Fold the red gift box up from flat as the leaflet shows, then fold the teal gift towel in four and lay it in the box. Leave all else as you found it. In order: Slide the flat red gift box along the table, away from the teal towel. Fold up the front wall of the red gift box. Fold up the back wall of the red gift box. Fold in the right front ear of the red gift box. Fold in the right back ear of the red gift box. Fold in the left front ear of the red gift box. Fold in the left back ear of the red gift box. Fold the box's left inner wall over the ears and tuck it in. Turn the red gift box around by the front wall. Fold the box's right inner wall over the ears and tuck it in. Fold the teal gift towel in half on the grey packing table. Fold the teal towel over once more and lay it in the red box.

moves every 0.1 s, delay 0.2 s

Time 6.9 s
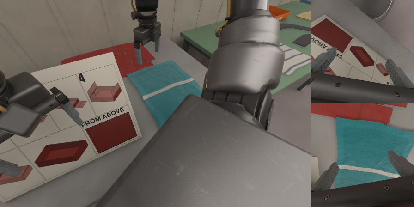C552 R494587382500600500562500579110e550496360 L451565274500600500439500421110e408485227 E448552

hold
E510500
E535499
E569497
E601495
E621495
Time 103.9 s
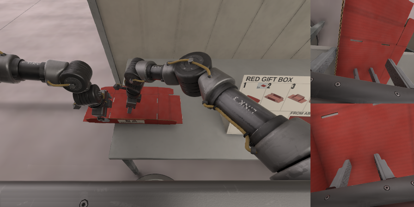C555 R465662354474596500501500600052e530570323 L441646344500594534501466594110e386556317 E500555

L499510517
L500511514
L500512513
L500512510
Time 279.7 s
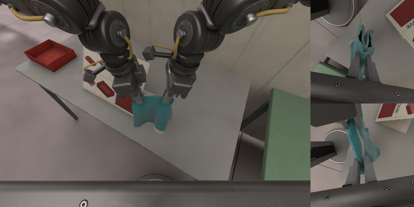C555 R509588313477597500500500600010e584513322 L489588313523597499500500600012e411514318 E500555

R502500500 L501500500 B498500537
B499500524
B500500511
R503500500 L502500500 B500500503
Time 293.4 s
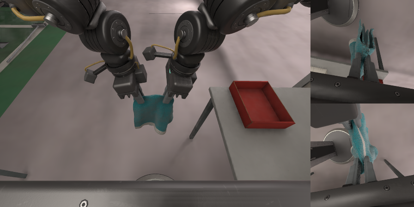C555 R510588313477597500500500600009e586513323 L490588313523597499500500600008e413514323 E500555

B553500499
B550500499
B546500499
B542500500
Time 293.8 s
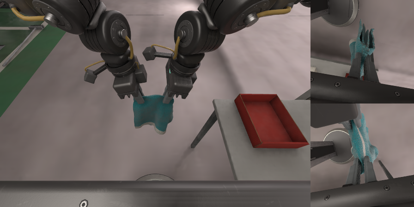C555 R510588313477597500500500600009e586513322 L490588313523597499500501600008e413514322 E500555

B537500500
B531500500
B527500499
B522500500
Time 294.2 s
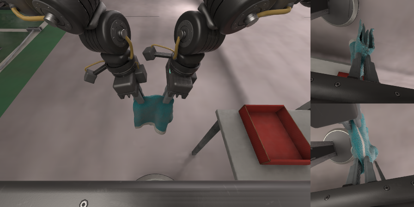C555 R510589313477597500500500600010e586513320 L490588313523597499500501600008e413514320 E500555

B517500500
B511500500
B506500500
hold
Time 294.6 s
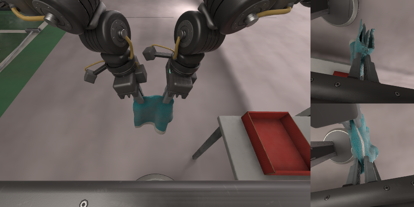C555 R510588313477597500500500600010e586513320 L490588313523597499500501600008e413514320 E500555

hold
hold
hold
hold
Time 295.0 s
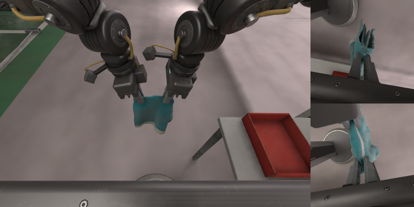C555 R510588313477597500500500600010e586514321 L490588313523597500500500600008e413514320 E500555

R500500500 L500500500
hold
hold
hold
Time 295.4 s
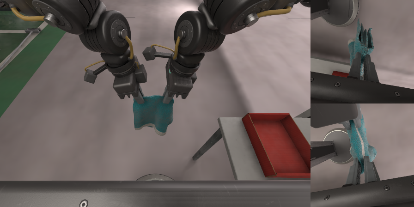C555 R510588313477597500500500600009e586513320 L490588313523597499500500600008e413514320 E500555

hold
hold
hold
hold
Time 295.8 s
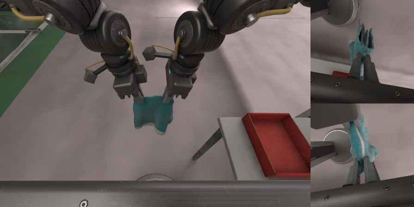C555 R510588313477597500500500600009e586513320 L490588313523597500500500600008e413514320 E500555

hold
hold
hold
hold
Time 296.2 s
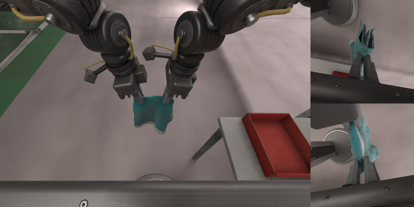C555 R510588313477597500500500600009e586513320 L490588313523597500500500600008e414514320 E500555

B503500500
B510500500
B519500500
B528500500
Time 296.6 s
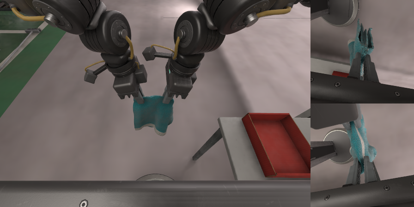C555 R510588313477597500500499600009e586513322 L490588313523597500500500600008e413514322 E500555

B536500500
B544500500
B551500500
B557500500
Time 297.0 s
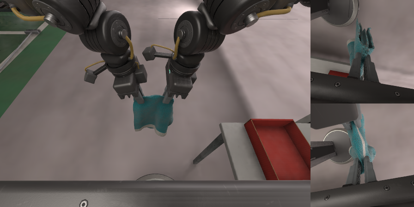C555 R510588313477597500500500600009e586513323 L490588313523597500500500600008e414514323 E500555

B562500501
B567500501
B571500501
B573500501
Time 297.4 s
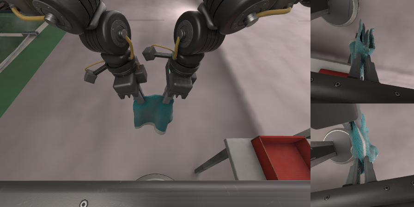C555 R510588313477597500500499600009e586513325 L490588313523597500500500600008e413514324 E500555

B575500501
B574500501
B575500501
B573500501
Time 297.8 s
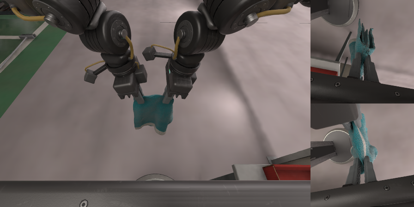C555 R510588313477597500500500600009e586513320 L490588313523597499500500600008e413514320 E500555

B570500501
B564500500
B560500500
B554500500
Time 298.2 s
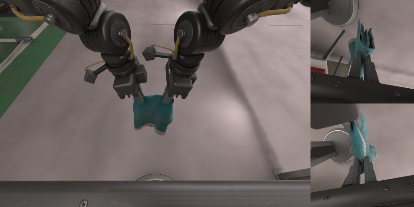C555 R510589313477597500500500600009e586513323 L490588313523597499500501600008e414514323 E500555

B548500501
B540500501
B532500501
B524500500
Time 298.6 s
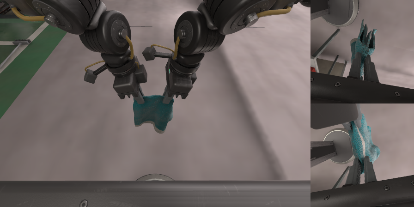C555 R510589313477597500500500600009e586513320 L490588313523597499500501600008e413514320 E500555

B515500500
hold
B504500497
B508500491
